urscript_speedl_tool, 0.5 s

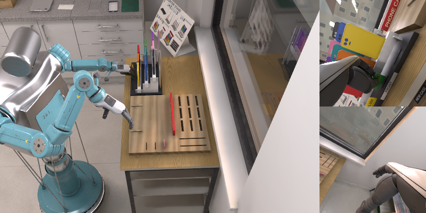R -170 940 767, 0 100 0, 94 0 -35, 96, tips 15 -12 123, 21 106 124, 4 106 125. L -203 1408 1557, 37 83 41, -93 37 10, 0, tips 18 -42 121, 21 -56 123, 5 -54 123. Base. Camera 1466, 0 75 67, 100 0 0

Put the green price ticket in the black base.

speedl(in_tool([0.000, 0.000, 0.000, 0.00, 0.00, 0.00]), a=5) # right
rq_move(0) # right
set_thumb([0.000, 0.000, 0.000]) # right
set_index([0.000, 0.000, 0.000]) # right
set_middle([0.000, 0.000, 0.000]) # right
speedl(in_tool([0.005, 0.009, 0.008, 0.04, 0.05, 0.06]), a=5) # left
rq_move(255) # left
set_thumb([0.000, 0.000, 0.000]) # left
set_index([0.000, 0.000, 0.000]) # left
set_middle([0.000, 0.000, 0.000]) # left
set_base([0.000, 0.000, 0.000])
